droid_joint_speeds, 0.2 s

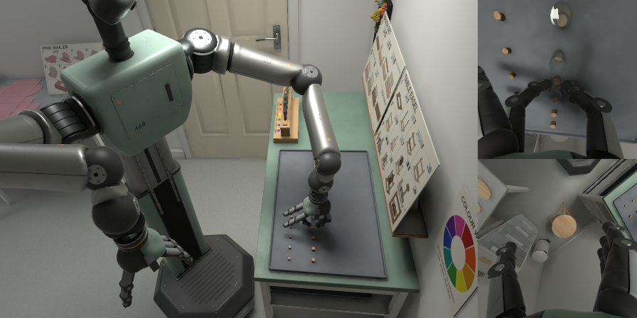R joints 139 44 -131 113 -73 29 61, 488 -274 424, 0 0 -100, 0 100 0, 126, tips 0 -75 145, 23 74 147, 0 74 147, -23 74 147. L joints 66 41 -97 80 -64 -11 -15, 507 269 37, -5 -3 -100, 79 61 -6, 15, tips 0 16 145, 23 -102 130, 0 -17 147, -23 -100 132. Torso joints 930. Base. Camera 932 -333 1114, -57 43 -70, 69 71 -12

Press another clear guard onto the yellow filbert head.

[0.00, 0.00, 0.00, 0.00, 0.00, 0.00, 0.00, 0.00, 0.000, 0.000, 0.000, 0.000, 0.000, 0.000, 0.000, 0.000, 0.000, 0.000, 0.000, 0.000, 0.00, 0.00, 0.00, 0.00, 0.00, 0.00, 0.00, 1.00, 0.000, -0.025, -0.019, 0.000, 0.007, 0.006, 0.000, 0.059, -0.028, 0.000, 0.011, 0.010, 0.000, 0.000, 0.000, 0.00]
